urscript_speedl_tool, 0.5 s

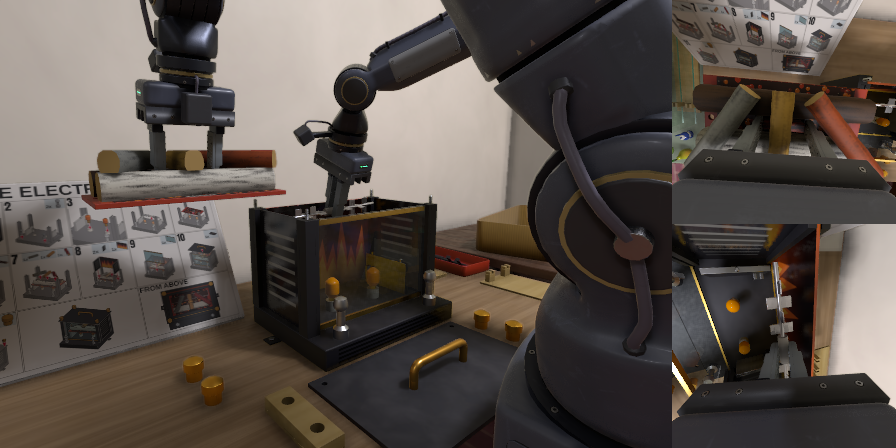R -4 104 742, -16 94 30, -59 -34 73, 12. L -203 32 537, -12 98 16, 78 0 62, 59. Base. Camera 311, 0 18 98, 100 1 0

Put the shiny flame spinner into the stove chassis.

speedl(in_tool([0.009, -0.050, 0.146, 0.00, 0.00, 0.00]), a=5) # right
rq_move(254) # right
speedl(in_tool([0.000, 0.001, 0.000, 0.00, 0.00, 0.00]), a=5) # left
rq_move(141) # left
set_base([0.000, 0.000, 0.000])
